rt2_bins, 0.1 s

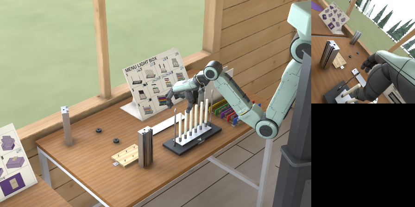R 378 418 239, 7 7 -99, 59 80 10, 68, tips 19 13 149, 31 100 150, 8 100 150, -14 49 80. Base. Camera -1341 904 1344, 84 -18 -52, -21 -98 -1

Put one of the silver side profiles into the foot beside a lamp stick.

0 122 138 135 128 128 143 71 128 128 128 128 129 128 128 129 128 128 128 128 128 128 128
